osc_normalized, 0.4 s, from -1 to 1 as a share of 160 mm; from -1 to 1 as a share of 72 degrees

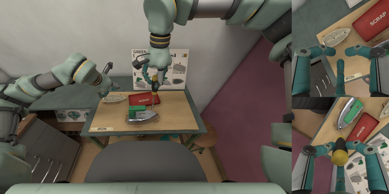R 423 -41 295, 0 0 -100, 98 18 0, 26, tips 0 -20 146, 19 11 146, -18 11 146. L 492 197 191, 51 -2 -86, 1 -100 3, 23, tips 0 20 133, 17 -10 133, -17 -10 132. Base. Camera 105 1 559, 67 0 -75, 0 -100 0

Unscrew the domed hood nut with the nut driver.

[0.087, -0.219, 0.030, 0.000, -0.005, -0.402, 0.84, 0.000, 0.000, 0.000, 0.000, 0.000, 0.000, 0.000, 0.000, 0.000, 0.001, -0.002, 0.000, 0.000, 0.000, 0.000, 0.67, 0.000, 0.000, 0.000, 0.000, 0.000, 0.000, 0.000, 0.000, 0.000, 0.000, 0.000, 0.000]
